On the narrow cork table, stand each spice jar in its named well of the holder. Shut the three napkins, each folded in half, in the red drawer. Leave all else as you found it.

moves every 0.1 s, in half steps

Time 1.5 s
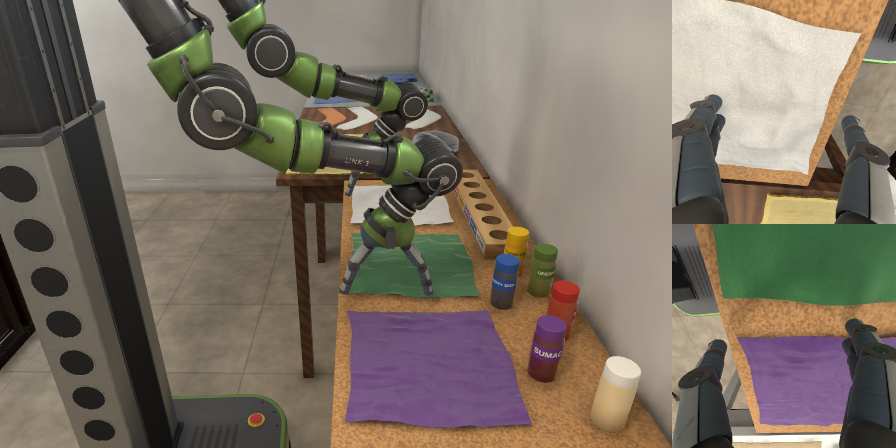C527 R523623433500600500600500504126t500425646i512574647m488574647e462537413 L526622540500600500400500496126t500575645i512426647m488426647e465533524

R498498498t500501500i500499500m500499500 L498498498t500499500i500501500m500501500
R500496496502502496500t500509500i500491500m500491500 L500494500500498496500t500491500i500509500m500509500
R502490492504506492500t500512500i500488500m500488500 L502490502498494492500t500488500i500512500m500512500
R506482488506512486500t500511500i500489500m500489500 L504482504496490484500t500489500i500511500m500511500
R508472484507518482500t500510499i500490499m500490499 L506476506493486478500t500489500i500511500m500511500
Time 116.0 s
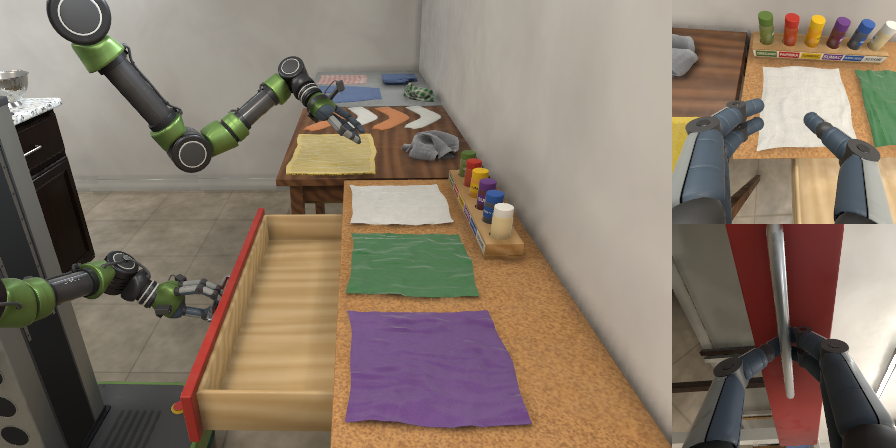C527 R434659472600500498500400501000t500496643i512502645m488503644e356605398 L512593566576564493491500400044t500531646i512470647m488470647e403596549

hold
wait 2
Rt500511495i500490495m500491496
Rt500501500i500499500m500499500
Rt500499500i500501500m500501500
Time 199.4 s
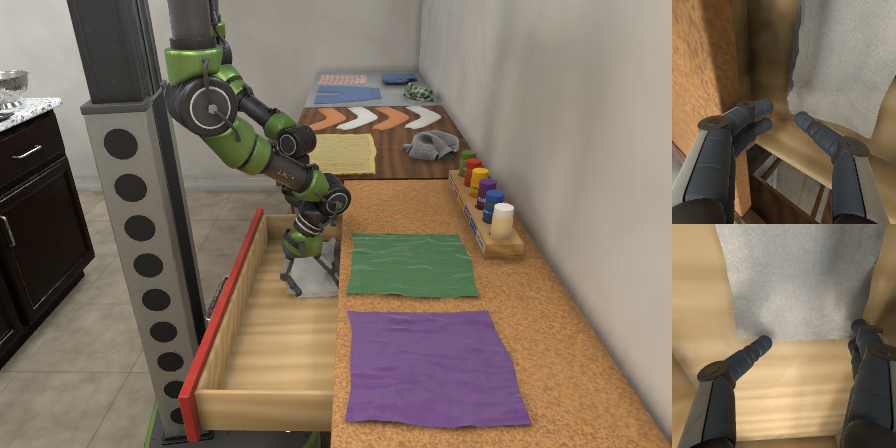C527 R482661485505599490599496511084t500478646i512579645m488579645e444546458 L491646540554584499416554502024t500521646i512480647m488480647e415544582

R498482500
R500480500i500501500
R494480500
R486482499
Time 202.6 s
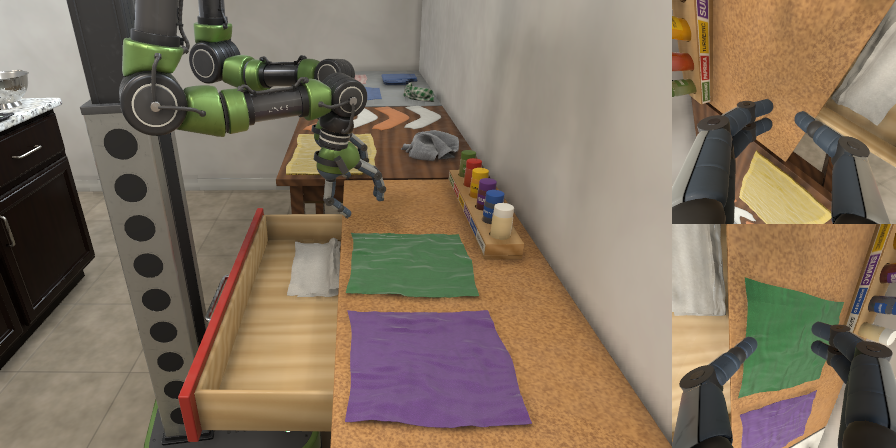C527 R516607489543589513586455522060t500461645i512538646m488538647e426543451 L511607540545589513415546475024t500521646i512480647m488480647e422545575

R602490508498494498500 L572490498500494502500
R602492508498494498500 L568492497
R600492508500494498500 L562494499500496500500
R594494507500494500500 L556496498500496500500
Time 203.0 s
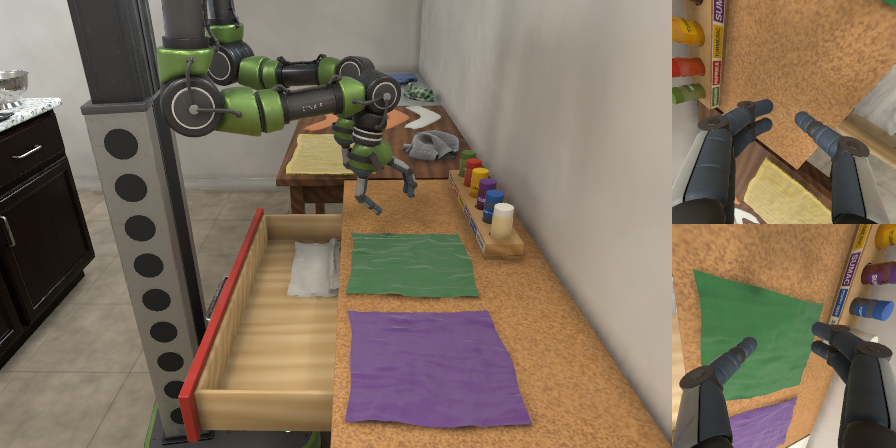C527 R532606490543589514585454525060t500461645i512538646m488538647e440545458 L523606539544589514415546473024t500521646i512480647m488480647e432546570

R586494507 L550496498
R574494508498496500500 L544496500
R564496505 L538496499500498500500
R552496504498496498500 L532496499
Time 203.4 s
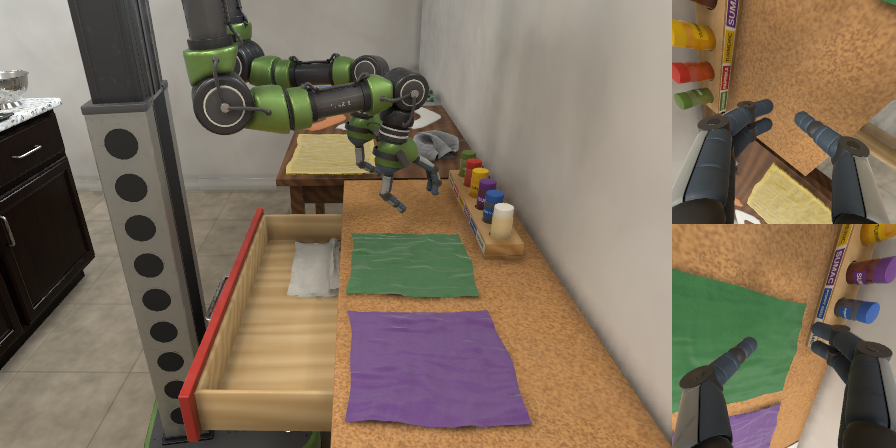C527 R544606491543589514585455528060t500461645i512538646m488538647e452546462 L530606539543589514416545472024t500521646i512480647m488480647e439546567

R542498503 L524498500
R526498504 L516498499
hold
hold
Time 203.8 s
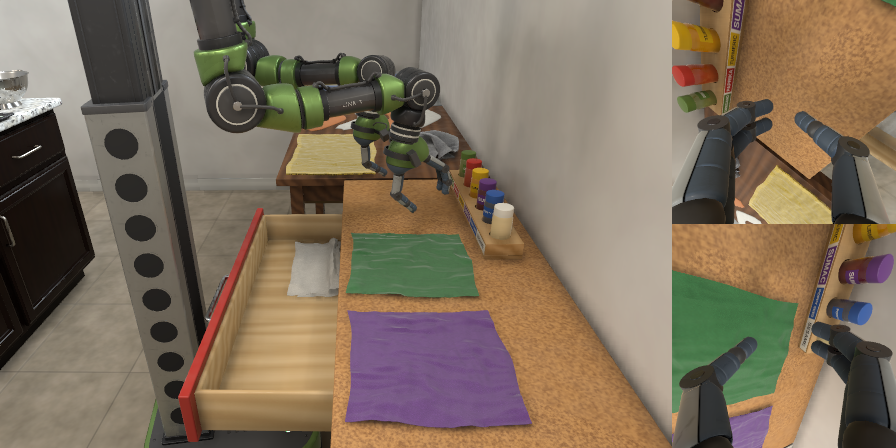C527 R549606492543589515584454529060t500461645i512538646m488538647e457546463 L533606539543589514416545472024t500521646i512480647m488480647e442545566

hold
R498498500
hold
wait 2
B500495497
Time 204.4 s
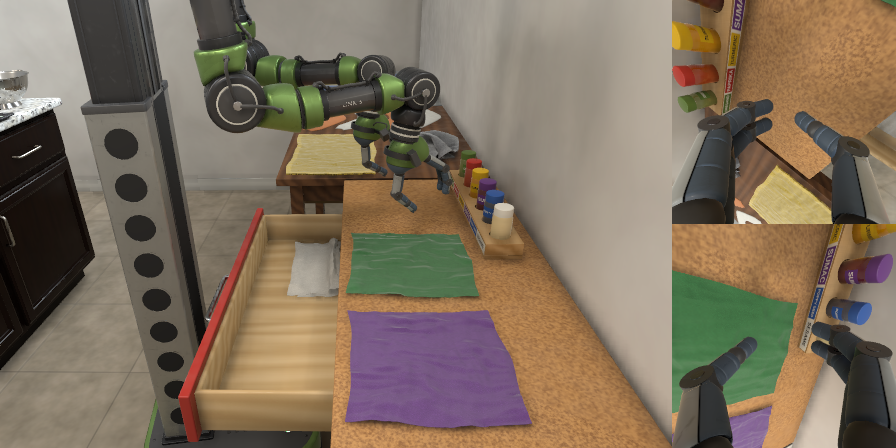C527 R549606492543589515584454529060t500461645i512538646m488538647e457546463 L533606539543589514416546472024t500521646i512480647m488480647e443545566

B500485491
B500474484
B500464478
B500455472
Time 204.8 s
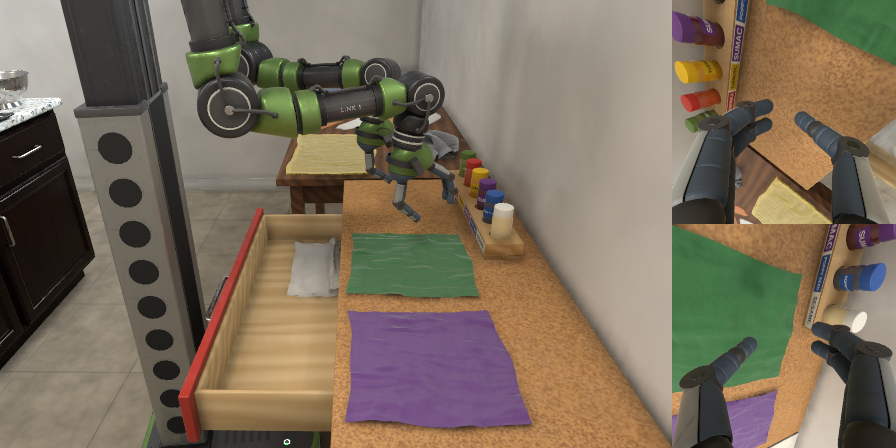C527 R549606475544589512586454525060t500461645i512538646m488538647e456546453 L536606523544589512414546476024t500521646i512480647m488480647e446545556

B500446467
B500440464
B499436461
B499434460
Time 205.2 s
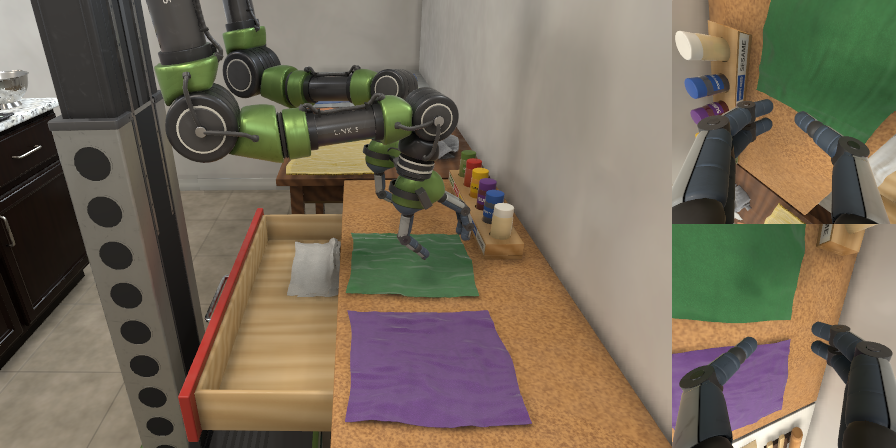C527 R548606436545589508588454515060t500461645i512538646m488538647e453546426 L539606486545589507412545485024t500521646i512480647m488480647e453545530

B499434459
B499435460
B499439461
B499443465
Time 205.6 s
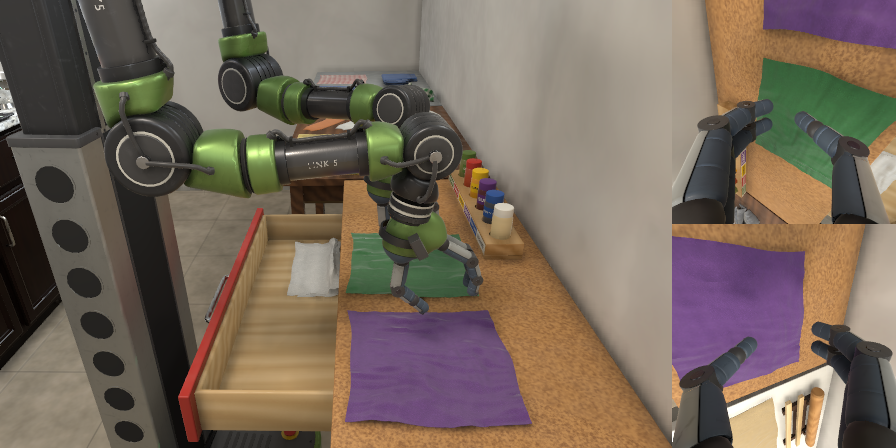C527 R541606396546589503589454505060t500461645i512538646m488538647e446546397 L538606446546589503411546495024t500521646i512480647m488480647e458545500

B499450469
B500458474
B500468480
B500478486
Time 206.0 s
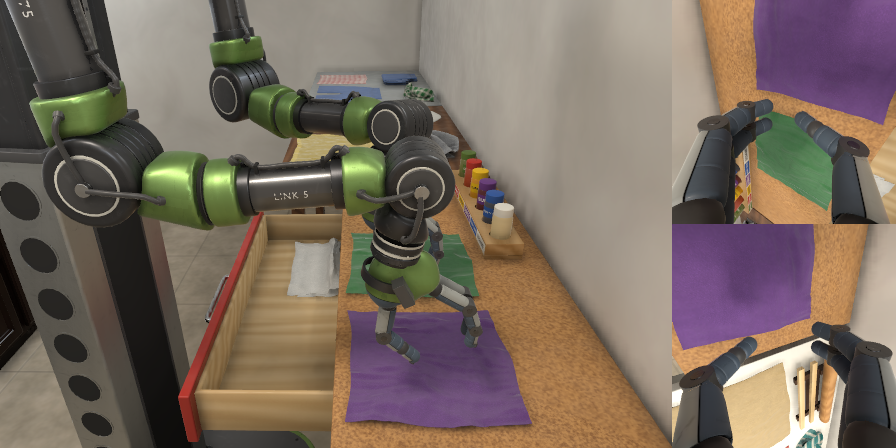C527 R535606372546589500589454499060t500461645i512538646m488538647e440546377 L536605422546589500411546501024t500521646i512480647m488480647e459545479

L500500508 B500489493
hold
hold
hold
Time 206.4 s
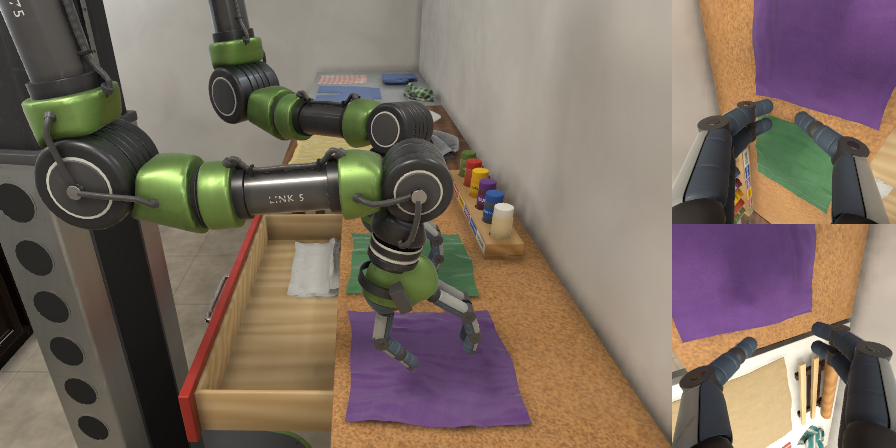C527 R535606370546589499589454499060t500461645i512538646m488538647e439546374 L535606421546589499411546502024t500521646i512480647m488480647e459545476

hold
hold
hold
hold
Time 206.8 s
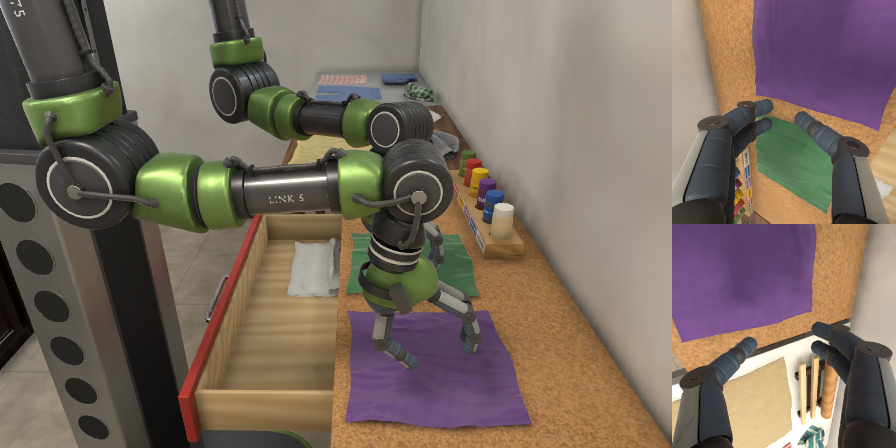C527 R535606370546589499589454498060t500461645i512538646m488538647e438546375 L535606420546589499411546502024t500521646i512480647m488480647e460545476

hold
hold
R499508504499500504500 L499508504499500504500t500501500i500499500m500499500
R499516504500500508500 L499518504500500508500t500510500i500491500m500491500
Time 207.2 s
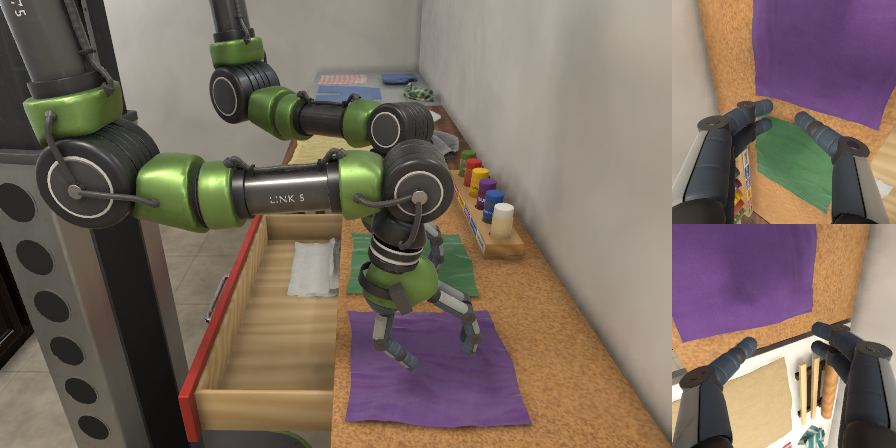C527 R535606370545589499589455499060t500461645i512538646m488538647e439546374 L535606420545589499411545502025t500521646i512479647m488479647e460545476

R498528507500500515500 L501528504500500515500t500518500i500483500m500482500
R498534507500500516500 L501534504500500516500i500484500
R500538508501500518500 L502538506501500520500
R500540508501500520500 L502542506501500520500
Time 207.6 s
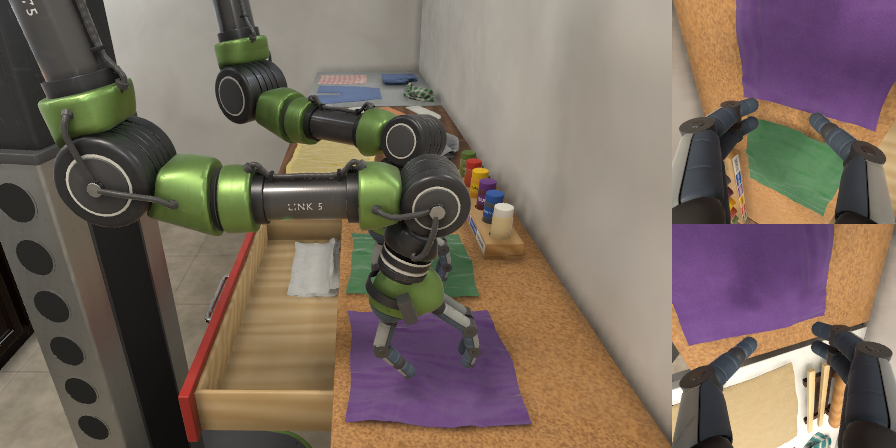C527 R534612371537593499593463498060t500461645i512538646m488538647e444545374 L536612421536593499407536502057t500538646i512463647m488463647e463545474

R500542506500500523500 L502542506500500523500t500502500
R499542504500500525500 L501544504500500525500
R501542502500500525500 L501542502500500525500
R501540502500500525500 L502540499500500523500
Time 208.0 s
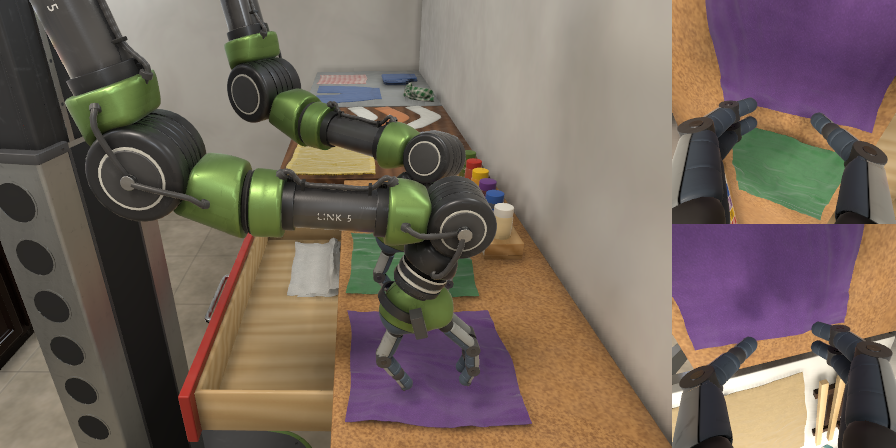C527 R534619372524597500597476498060t500461645i512538646m488538647e452543374 L536619421524597500403524502059t500539646i512463647m488462647e469543470

R500538500500500523500 L500538500499500521500
R500534500499500521500 L500534500499500521500
R500530500501500518500 L500530500499500519500
R501524502500500516500 L500524500501500518500
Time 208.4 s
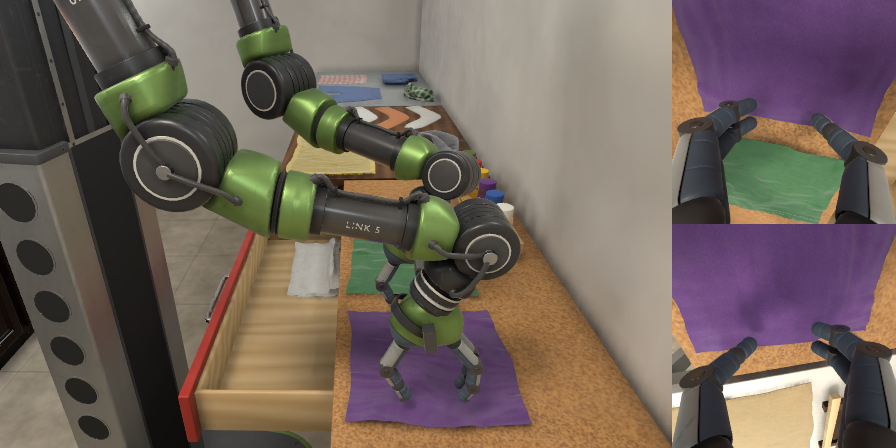C527 R535625372512599500599488498060t500461645i512538646m488538647e464540374 L536625421511599499401511502059t500539646i512462647m488462647e478540466

R501518502500500516500 L501520502500500516500
R500514500500500515500 L501514502500500515500
R500514500500500515500 L499514502500500515500
R498514501501500512500 L498512501501500512500
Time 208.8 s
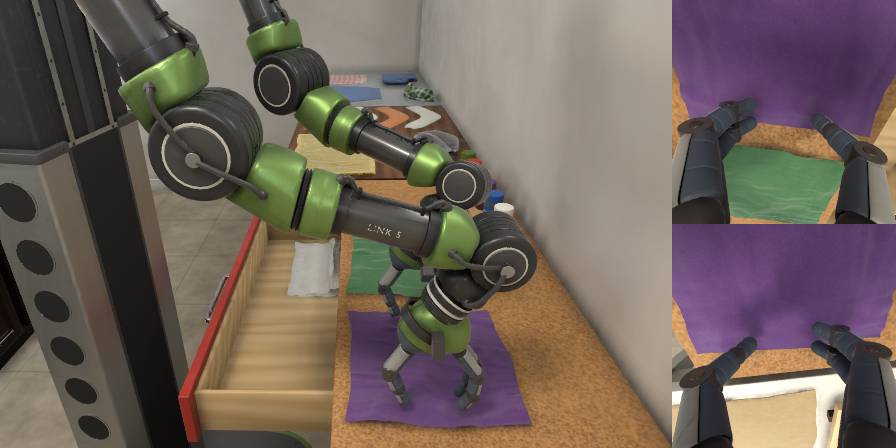C527 R535628372504600500600496498060t500461645i512538646m488538647e469537374 L536628421504600499400504502059t500539646i512462647m488462647e482538464

R498514501500500508500 L498514501500500508500
R498516501 L498516501
R498516501501500502500 L498516501
R496514501 L498516501
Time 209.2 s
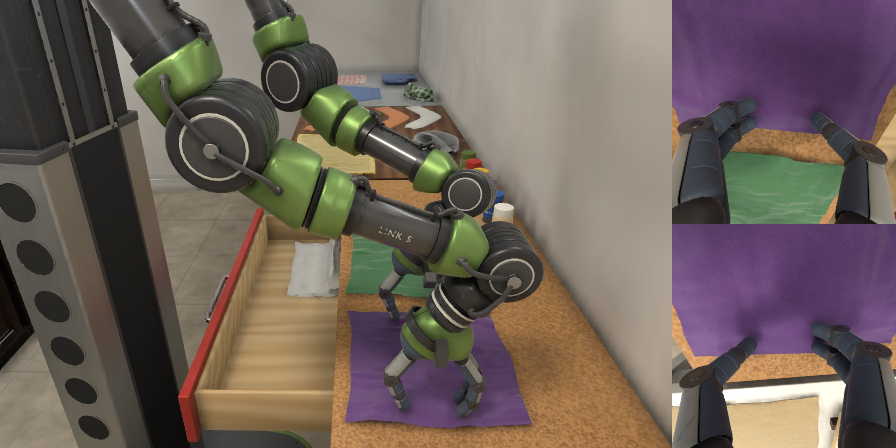C527 R535630372501600500600499498060t500461645i512538646m488538647e474535374 L536630421501600500400501502059t500539646i512462647m488462647e486537462

R498512501 L499512502
R500508500 L498510501
hold
hold
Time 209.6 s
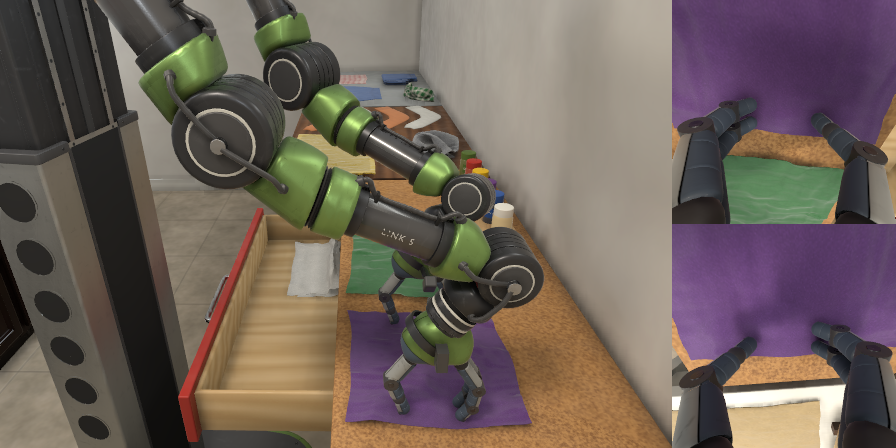C527 R535632372501600500600499498060t500461645i512538646m488538647e476534373 L536632421501600500400501502060t500539646i512462647m488462647e487536461

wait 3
Rt500504500i500496500m500496500 Lt500496500i500504500m500504500
Rt500505500i500495500m500495500 Lt500495500i500505500m500505500
Ri500495500
Rt500505500i500495500m500495500 Lt500495500i500505500m500505500
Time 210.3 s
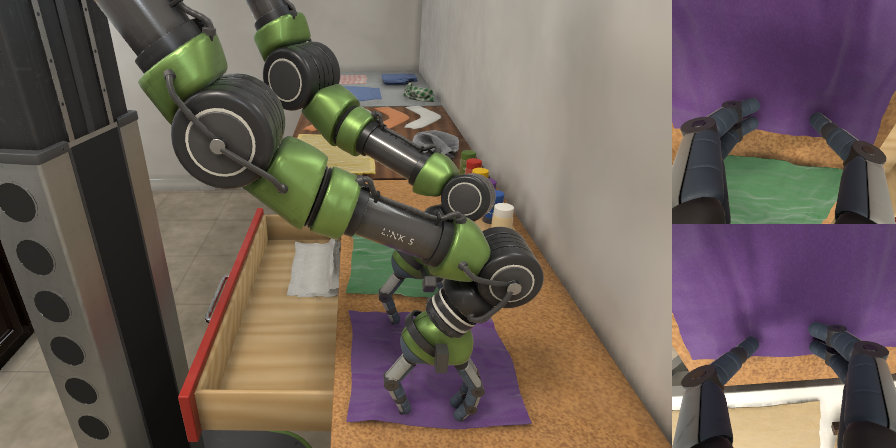C527 R535632372501600500600499498054t500463645i512534647m488535647e476534373 L536632421501600500400501502055t500537646i512466647m488464647e487536461

Rt500505500i500495500m500495500 Lt500495500i500506500m500505500
Ri500495500m500495500 Lt500495500m500505500
Rt500505500i500495500m500495500 Lt500495500i500506500m500505500
Rt500505500i500495500m500495500 Lt500494500i500506500m500506500
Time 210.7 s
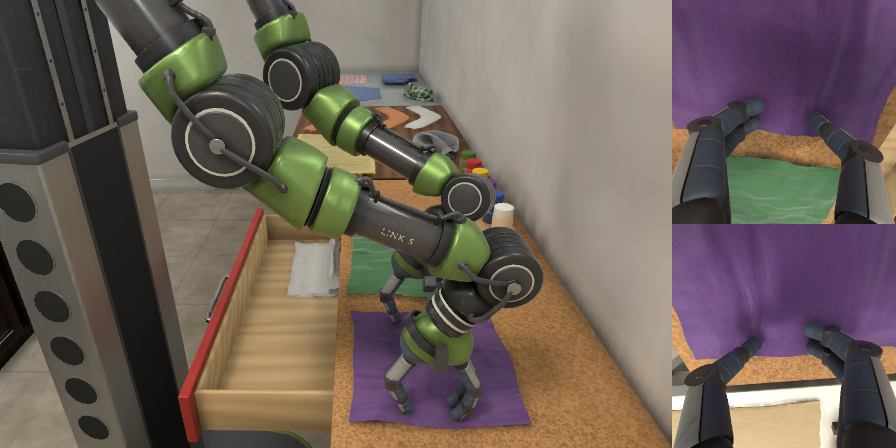C527 R535632372501600500600499498046t500467645i512528647m488531647e476534373 L536632421501600500400501502047t500534646i512472647m488467647e487536461

Rt500505500i500495500m500495500 L499502502500500500500i500506500
Rt500505500i500495500m500495500 Lt500494500i500506500m500506500
Rt500505500i500495500m500494500 Lt500494500i500506500m500506500
Rt500505500i500495500m500494500 Lt500494499i500506499
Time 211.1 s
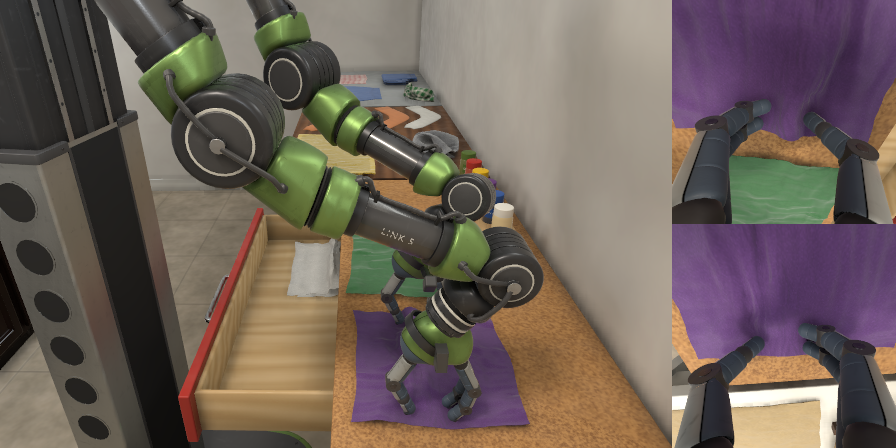C527 R535632372501600500600499498039t500470646i512523647m488528647e476534373 L536632421501600500400501502039t500530646i512478647m488470647e488536461

Rt500505500i500495500m500494500 Lt500494499i500506499m500507499
Rt500505500i500495500m500494500 Lt500494499i500506499
Rt500505500i500495500m500494499 Lt500495500i500505500m500507499
R496502501t500506500i500495500m500493499 Lt500496500i500504500m500501499
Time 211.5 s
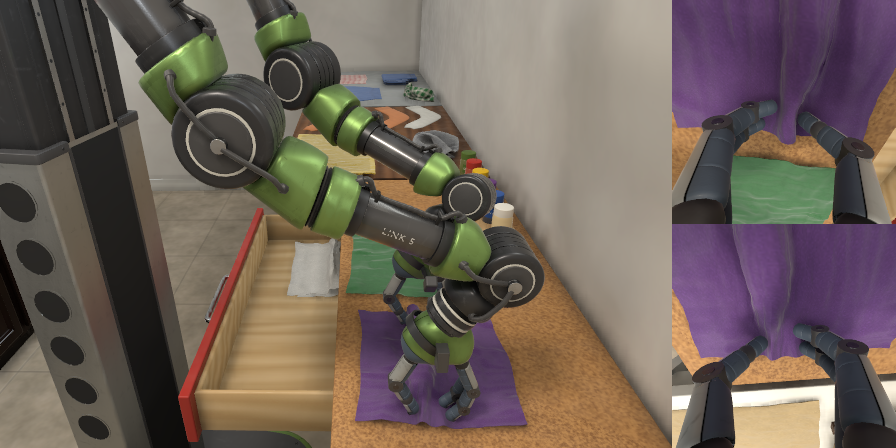C527 R535632372501600500600499498030t500473646i512518647m488524647e476534373 L536632421502600500400502502028t500524645i512485646m488472647e487536461

Rt500506500i500495500m500493499 L496502501501500502500t500496500i500504500
Rt500501500i500495500m500495500 Lt500495500i500504500
Ri500495500m500495500 Li500504500
Ri500495500m500495500 L501500502t500496500i500504500
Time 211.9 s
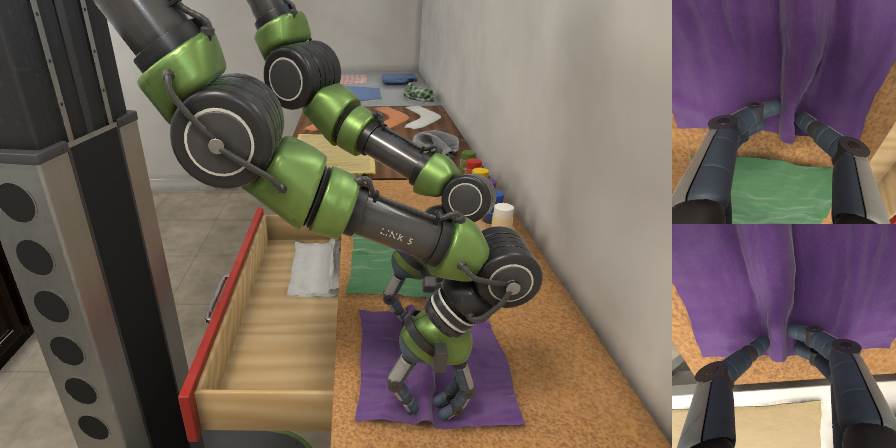C527 R534632372501600500600499498022t500475646i512512647m488516647e476534373 L536632421500600500400500502022t500521646i512490646m488472646e488535461

Ri500495500m500495500 Lt500500499i500504500
Ri500495500m500495500 Lt500500499i500504500
Ri500495500m500495500 Lt500501500i500505500
Ri500495500m500495500 Li500505500
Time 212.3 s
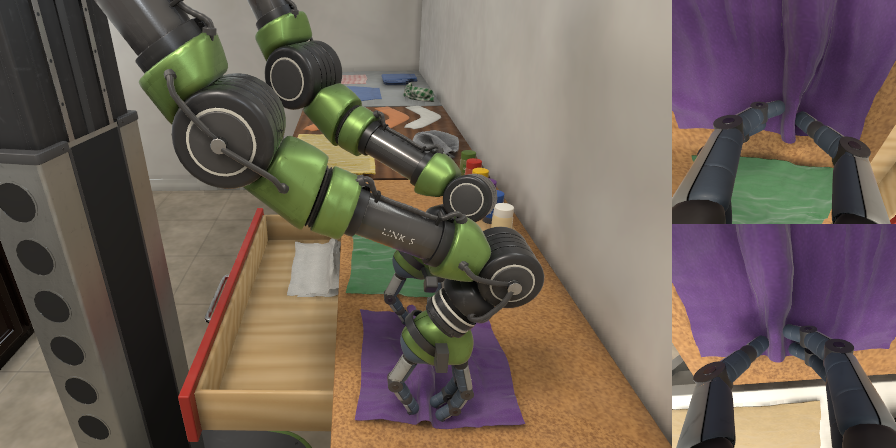C527 R535632372500600500600500498018t500474646i512507647m488511647e476534373 L536632421501600500400501502021t500521645i512493647m488473646e488535461

Ri500495500m500495500 Lt500501501i500505500
Ri500495500m500494500 Li500506499
Rm500494500 Lt500499499i500502499
Rm500494500 Lt500494498i500504498m500503500
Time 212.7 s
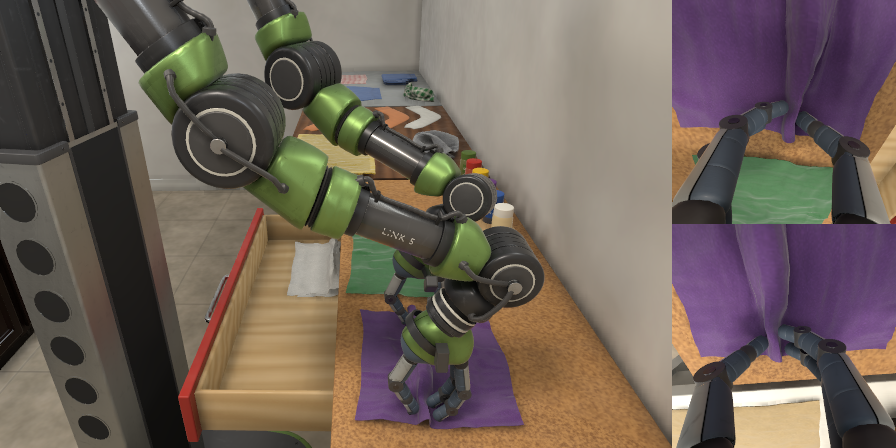C527 R535632372501600500600499498014t500474646i512502647m488507647e476534373 L536632421501600500400501502019t500521646i512497647m488473646e488536461

Rm500493499 Lt500494498i500503498m500504500
Rt500505499i500497499m500496498
Rt500508498i500495498m500494497 L496500501
Lt500498500i500502500
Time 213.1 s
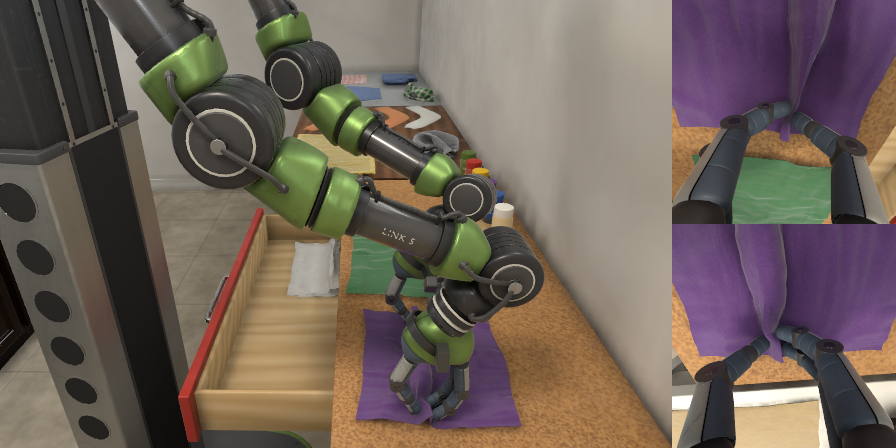C527 R535632372501600500600499498007t500477645i512499646m488503646e476534374 L536632421501600500400501502012t500516644i512499645m488474646e488536461

Lm500503500
hold
Li500502499m500504499
Rt500503499 Lt500498500
Li500502499
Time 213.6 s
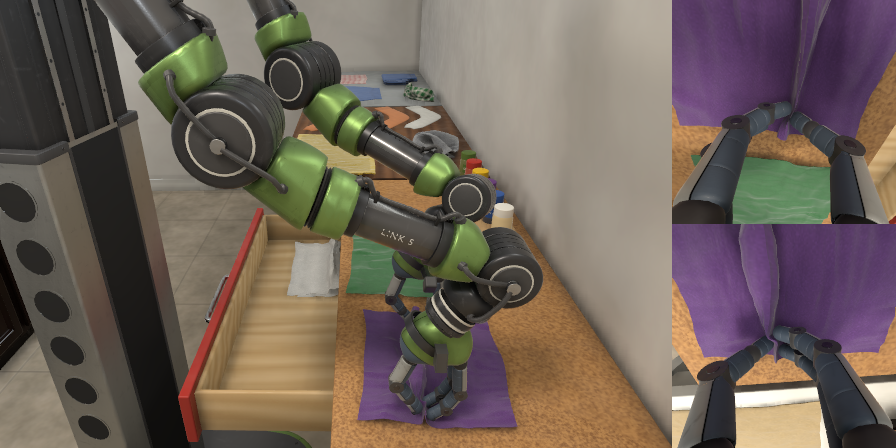C527 R535632372501600500600499498002t500480644i512497646m488500645e476534373 L536632421501600500400501502009t500515644i512500645m488476646e488536461

hold
Li500503499m500502500
Lt500498499
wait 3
Lt500498500
hold
hold
Rm500499500 Li500504499m500501500
hold
Lt500498499
Lt500497499m500501500
hold
hold
R501494502499500496500i500501500m500501500 L498496501499500496500t500499499i500502499
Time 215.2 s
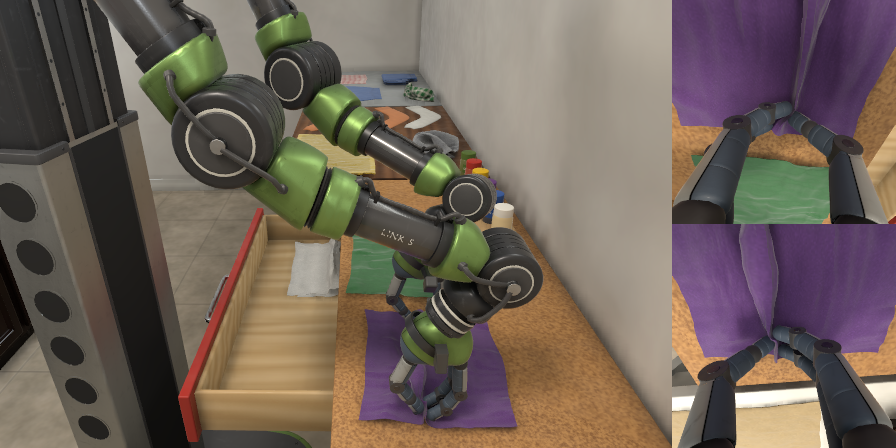C527 R535632372501600500600499498000t500481644i512497645m488500645e476534373 L536632421501600500400501502006t500513644i512500646m488480645e488536461

R501490502498500494500t500499500i500511501m500510501 L501492502500500494500t500503501i500492501m500499501
R499486502499500490500t500497501i500521501m500519501 L502488501499500490500t500508501i500482501
R498484501499500488500t500496502i500521501m500520502 L504484501501500487500t500509501i500479501m500498501
R496486501499500490500i500517501m500515501 L502486501499500490500t500507501
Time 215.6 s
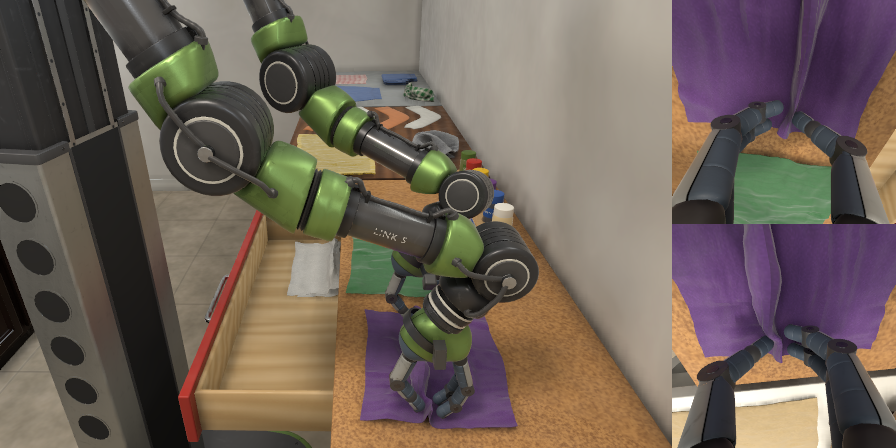C527 R535631372505600500600495498017t500479645i512512646m488514646e471536374 L537631421505600500400505502019t500519645i512487647m488479646e485537463

R496488501500500492500 L504488501500500492500
L504492501
R500496500501500502500 L504496501501500502500
R500502500500500508500 L504502499500500506500
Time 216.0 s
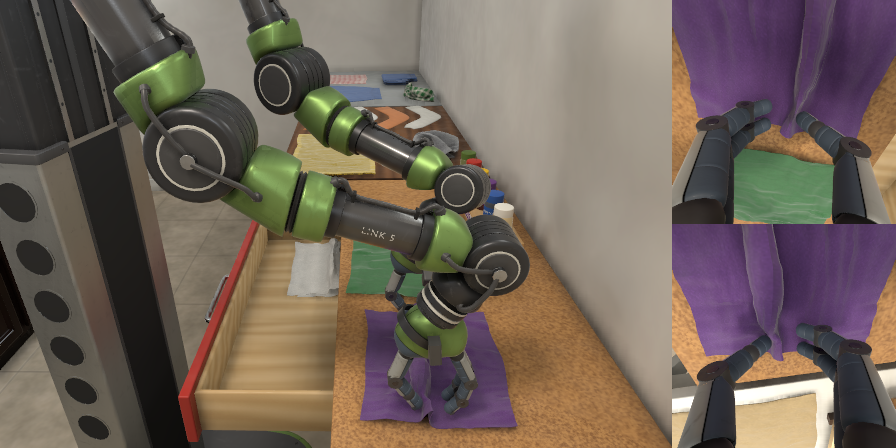C527 R535629372508600500600492498027t500477646i512522647m488522647e468538374 L538629421508600500400508502026t500522646i512479647m488479647e483538463

R500506500501500512500 L502506499501500510500
R500510500501500510500 L500510500499500513500
R498510501500500508500 L500510500501500510500
R498508501500500506500 L498508501
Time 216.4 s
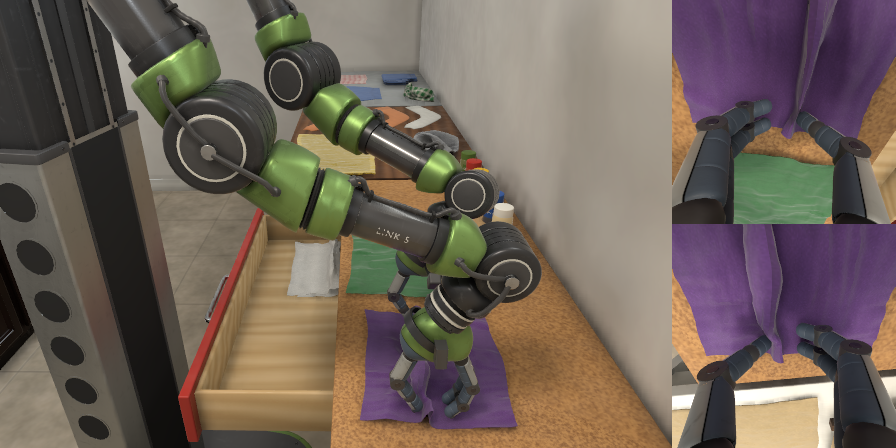C527 R535631372503600500600497498027t500477646i512522647m488522647e474535374 L538631421502600500400502502027t500522646i512478647m488479647e488535461

R498506501 L498506501
R498504501 L497506503
L499504502
R496502501
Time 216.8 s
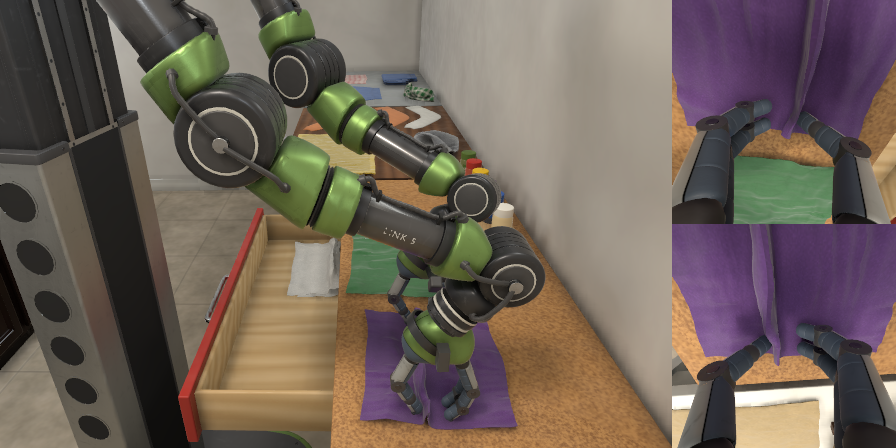C527 R535632372501600500600499498027t500478646i512522647m488522647e477534374 L538632421501600500400501502026t500522645i512478647m488479647e490534460

hold
Rt500499500
hold
Ri500499499
Rt500499500
Rt500505500i500494500m500495500 Lt500495500i500505500m500505500
Ri500496500
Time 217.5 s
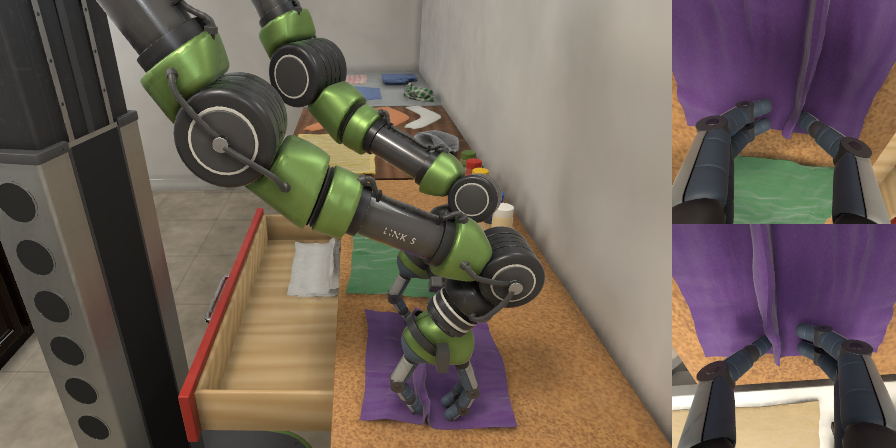C527 R535632372501600500600499498026t500478646i512521646m488522647e477534374 L538632421501600500400501502026t500522646i512479647m488479647e490534460

Rt500505500i500496500 Lt500495500i500505500
Rt500506500i500495500m500494500 Lt500500499i500506500m500505500
Rt500505500i500495500m500493499 Lt500501500i500506500m500505500
Rt500505500i500495500 Li500506500m500505500
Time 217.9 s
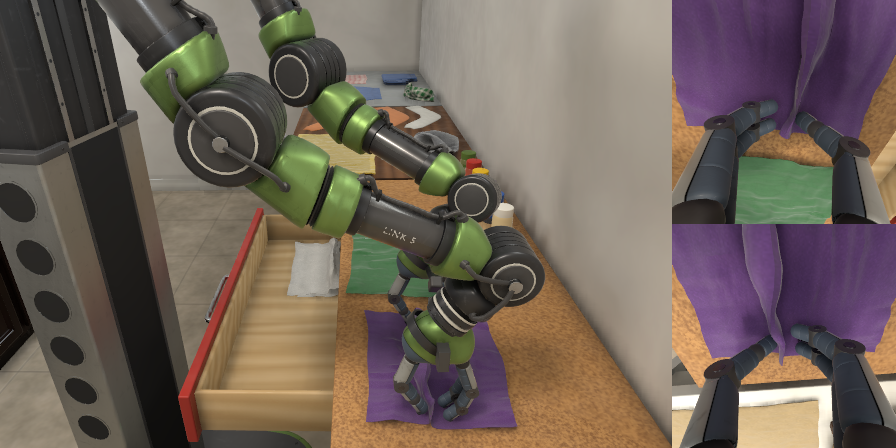C527 R535632372501600500600499498015t500485646i512515647m488519647e477534374 L538632421501600500400501502019t500522646i512485647m488485647e490534460

R496502501t500506500i500495500m500499499 Li500506500m500505500
Rt500506500i500495500 Lt500499500i500506500m500505500
Rt500506500i500495500 Li500506500m500505500
Rt500506500i500495500 Li500506500m500505500
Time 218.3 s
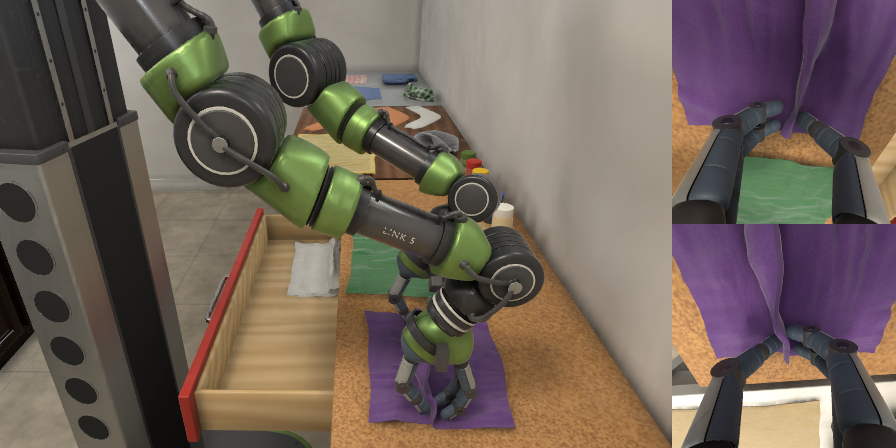C527 R535632372500600500600500498007t500490646i512510647m488518647e477534374 L538632421501600500400501502014t500522646i512491647m488490647e490534460

Rt500507499i500495500 Li500507499m500505500
Rt500507499i500495500 Li500502499m500505500
Rt500508499i500495500 Lm500506500
Ri500494500 Lm500506500
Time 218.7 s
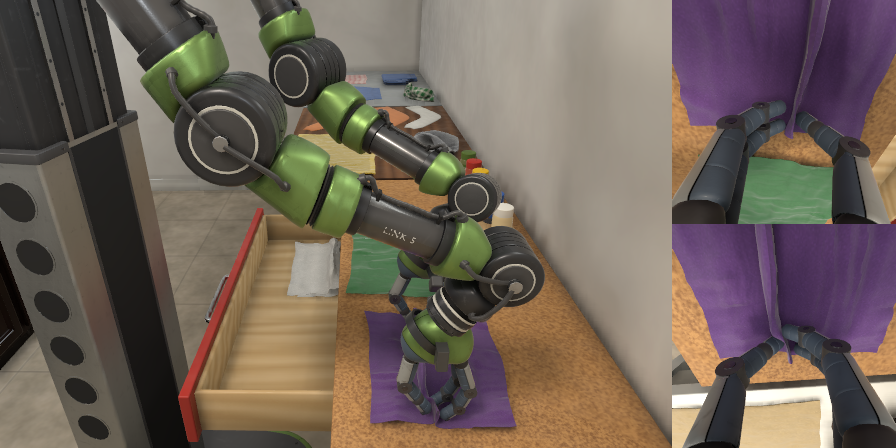C527 R535631372500600500600500498003t500492647i512506648m488518647e477533374 L538632421501600500400501502009t500521646i512494647m488496647e490534460

Rt500506497i500496498m500497499 L496502501t500496499i500505499m500502499
Rt500510496i500493497m500494499 Lt500493498i500507498m500504497
hold
Rt500509496
